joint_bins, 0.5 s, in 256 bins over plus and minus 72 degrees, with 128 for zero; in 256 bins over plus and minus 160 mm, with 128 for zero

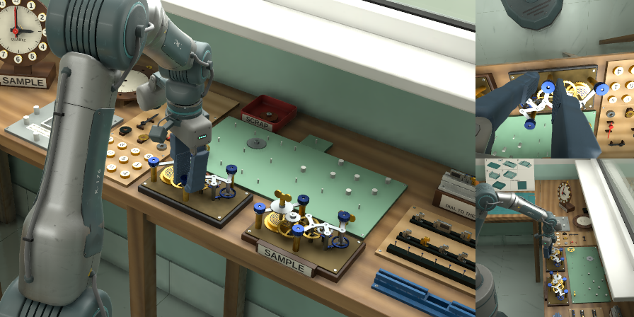R joints -1 20 108 0 51 37, 527 9 49, 0 0 -100, 59 81 0, 29. Torso joints 25. Base. Camera -617 -439 934, 79 24 -56, 32 -95 5

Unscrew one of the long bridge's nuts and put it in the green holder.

128 128 128 128 128 128 36 128 128 128 128
